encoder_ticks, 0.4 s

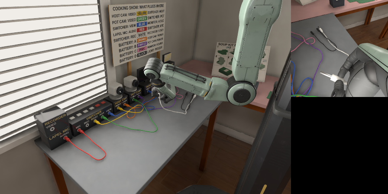R joints -18 -10 115 -35 -114 159, 414 -46 153, 52 -21 -82, -72 -63 -29, 0, tips 23 42 128, 25 67 131, 8 54 76, -14 52 67. Torso joints 805. Base. Camera 24 727 635, 46 -75 -48, -85 -53 1
1844,1939,3362,1654,753,3854,0,23,42,128,25,67,131,8,54,76,-14,52,67,805,0,0,2048

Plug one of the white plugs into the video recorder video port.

1709,1993,3344,1664,760,3875,0,26,63,116,29,47,117,8,54,76,-14,52,66,805,0,0,2048
